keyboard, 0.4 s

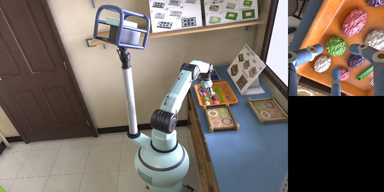R 364 1125 1488, 1 100 1, 100 -1 8, 56, tips 0 -36 146, 31 18 147, -31 18 147. Base. Camera 1181, -8 58 81, 99 14 0

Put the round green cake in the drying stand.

> d1 f10 s1 x1
